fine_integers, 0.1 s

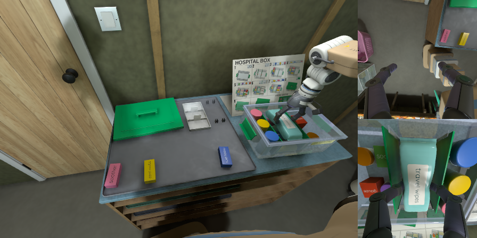R 379 -612 119, 0 5 -100, 20 98 5, 46, tips 0 -31 146, 0 31 146. L 368 348 385, 0 0 -100, 0 -100 0, 91, tips 0 54 146, 0 -53 147. Base. Head -18 46. Camera 97 -27 599, 66 -21 -72, -31 -95 0
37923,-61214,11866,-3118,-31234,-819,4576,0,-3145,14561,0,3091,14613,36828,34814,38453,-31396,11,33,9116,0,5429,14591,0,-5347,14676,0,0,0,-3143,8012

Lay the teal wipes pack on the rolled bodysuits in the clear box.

37939,-61233,9360,-3129,-31287,-825,3128,0,-2851,14516,0,2535,14509,36816,34843,38451,-31388,11,31,9173,0,5501,14639,0,-5381,14673,-2,-4,0,-3137,8022
